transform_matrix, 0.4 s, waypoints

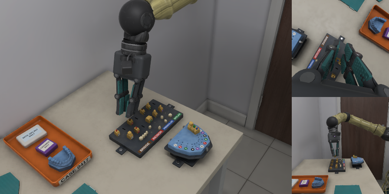R 783 -234 120, 16 34 -92, 91 -40 1, 15. Base. Camera 687 355 635, 6 -77 -63, -100 -3 -6
matrix: 0.370 0.914 0.163 0.783 0.847 -0.405 0.344 -0.234 0.381 0.011 -0.924 0.120; gripper: 0.015
base: 0.000 0.000 0.000

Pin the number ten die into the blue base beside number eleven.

matrix: -0.034 0.999 -0.008 0.689 0.924 0.035 0.381 -0.206 0.381 0.005 -0.925 0.128; gripper: 0.010
